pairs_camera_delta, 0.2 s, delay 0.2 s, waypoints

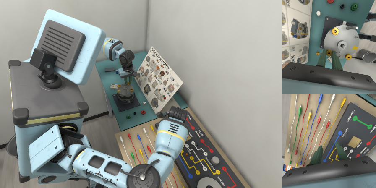R 147 231 846, -3 67 74, 48 -64 60, 42. L -89 -81 1139, -2 66 75, -91 29 -28, 18. Base. Camera 1794, 3 -66 -75

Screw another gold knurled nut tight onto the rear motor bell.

R: position x=+0 y=+0 z=+0 rotation rx=+0.1 ry=-0.1 rz=+0.1 | L: position x=+0 y=+0 z=+0 rotation rx=-1.4 ry=+34.7 rz=+39.1 grip=-18 | base forward=+0 left=+0 turn_left=+0.0
